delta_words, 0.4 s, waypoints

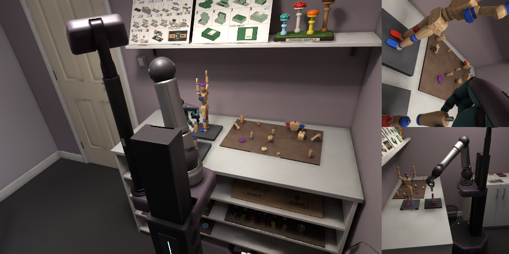R -46 666 1190, 25 91 -33, 80 0 60, 9, tips 15 30 124, 16 64 125, 6 45 62, -10 43 56, -22 42 51. Base. Camera 859, -5 50 87, 99 10 0

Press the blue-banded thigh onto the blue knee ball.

R left 12 down 7 near 2 tipaway 0 close 9t501516495i502483494r500500500l500500500 B500500500
